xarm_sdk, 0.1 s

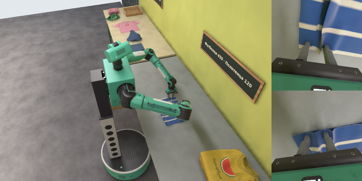R 579 -170 816, 0 0 -100, -100 -3 0, 39. L 577 149 815, 0 0 -100, -100 -2 0, 39. Base. Camera -40 -1236 2297, 13 73 -68, 97 -23 -6
right.set_servo_cartesian([578.8, -169.5, 815.5, 179.8, -0.3, -88.2])
right.set_gripper_position(302)
left.set_servo_cartesian([577.2, 148.7, 815.1, -179.9, -0.1, -88.6])
left.set_gripper_position(299)
base.move(0.0, 0.0, 0.0)

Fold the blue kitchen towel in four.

right.set_servo_cartesian([581.0, -170.0, 814.1, 179.7, -0.3, -88.2])
right.set_gripper_position(333)
left.set_servo_cartesian([580.4, 149.0, 813.3, -179.8, -0.1, -88.6])
left.set_gripper_position(330)
base.move(0.1, 0.0, 0.0)
